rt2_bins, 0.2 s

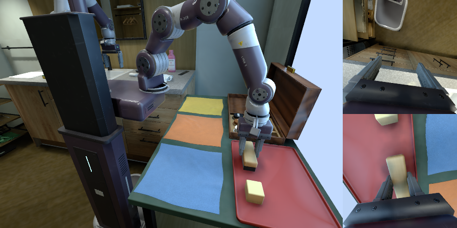R -28 -586 44, 0 -1 -100, -9 100 -1, 39. L 306 213 256, -1 1 -100, -10 100 1, 94. Base. Camera -540 -509 431, 82 34 -45, 36 -93 -4

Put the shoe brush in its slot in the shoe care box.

0 128 126 143 128 128 128 163 128 128 128 128 128 128 0 128 128 128
